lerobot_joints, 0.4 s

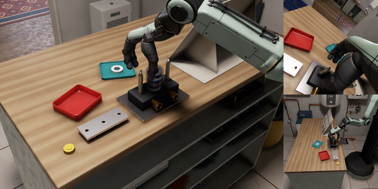R joints -13 9 102 -17 -78 27, 628 87 145, 0 1 -100, 96 -26 0, 63, tips 19 15 149, 31 97 150, 8 97 150, -13 48 80. Torso joints 835. Camera 208 685 628, 45 -64 -62, -81 -58 2
{"j1.pos": -13.1, "j2.pos": 9.4, "j3.pos": 102.2, "j4.pos": -16.6, "j5.pos": -78.3, "j6.pos": 27.0, "grip.pos": 55, "thumb_x.pos": 19.2, "thumb_y.pos": 14.8, "thumb_z.pos": 148.8, "index_x.pos": 30.5, "index_y.pos": 96.6, "index_z.pos": 150.3, "middle_x.pos": 8.2, "middle_y.pos": 97.0, "middle_z.pos": 150.1, "ring_x.pos": -13.4, "ring_y.pos": 48.3, "ring_z.pos": 79.8, "t1.pos": 834.5}

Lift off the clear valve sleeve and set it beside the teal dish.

{"j1.pos": -6.1, "j2.pos": 8.3, "j3.pos": 109.6, "j4.pos": -12.7, "j5.pos": -83.3, "j6.pos": 19.0, "grip.pos": 55, "thumb_x.pos": 19.2, "thumb_y.pos": 15.0, "thumb_z.pos": 148.8, "index_x.pos": 30.5, "index_y.pos": 96.8, "index_z.pos": 150.3, "middle_x.pos": 8.2, "middle_y.pos": 96.9, "middle_z.pos": 150.1, "ring_x.pos": -13.5, "ring_y.pos": 48.3, "ring_z.pos": 79.9, "t1.pos": 834.5}
